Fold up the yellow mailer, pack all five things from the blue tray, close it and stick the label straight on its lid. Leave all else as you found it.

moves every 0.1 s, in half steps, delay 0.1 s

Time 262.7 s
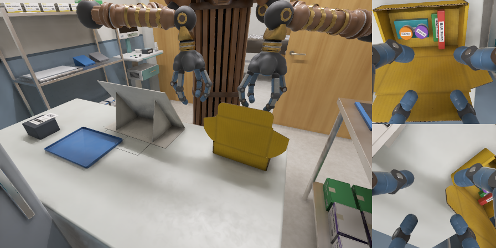C531 R505577431506599487586488450082t500449679i551500679m500551679r449500679e405499478 L567577409491599489598510516081t500550679i550500679m500450679r450500679e675519442

B489548470
B488555465
B487559461
B487562459
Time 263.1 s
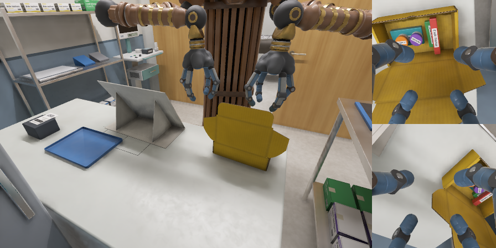C531 R515577438504599486581489442082t500449679i551500679m500551679r449500679e419499493 L574577410490599490599511507081t500550679i550500679m500450679r450500679e684519434

B487564457
B486564457
B486563459
B487560461
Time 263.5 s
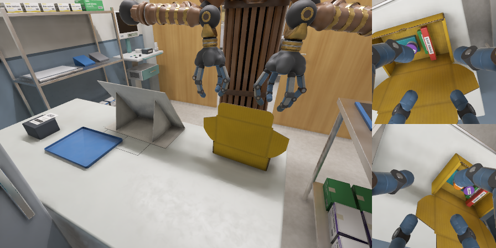C531 R527577445502599486573489432082t500449679i551500679m500551679r449500679e440499513 L583577410489599492599511494081t500550679i550500679m500450679r450500679e694519419

B488555464
B489548468
B491539474
B493530479
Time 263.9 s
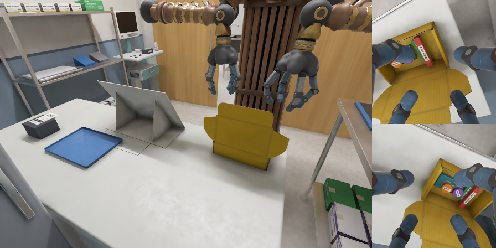C531 R540577450500599486565489425082t500449679i551500679m500551679r449500679e460499527 L592577410488599493598511483081t500550679i550500679m500450679r450500679e703519406

B495521486
B498511493
hold
hold
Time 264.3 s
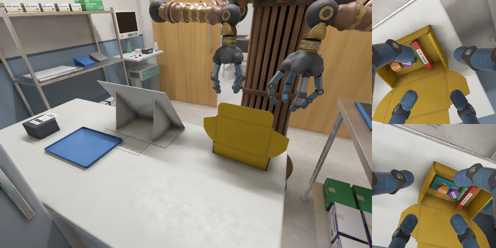C531 R545577452500599486561489422082t500449679i551500679m500551679r449500679e468499533 L594577409487599493597511479081t500550679i550500679m500450679r450500679e705519401

hold
hold
hold
hold
